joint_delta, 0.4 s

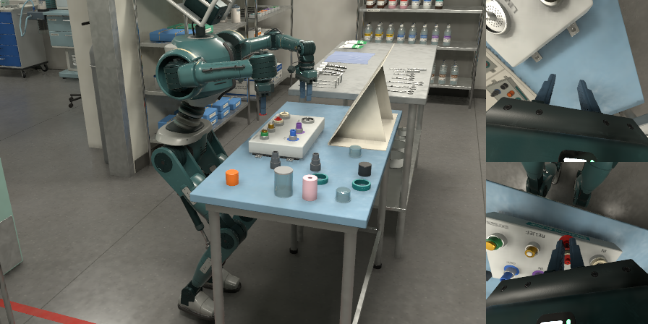R joints 98 -1 -94 115 -84 83 -95, 249 74 113, 0 1 -100, -50 87 0, 11. L joints 91 77 -89 124 -89 91 -88, 359 316 115, 0 -1 -100, -71 71 -1, 43. Torso joints 378. Base. Camera 943 -1809 728, -36 85 -38, 93 37 -3

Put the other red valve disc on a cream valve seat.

R500500500499500500499496 L500500500499500500500500 B523544500
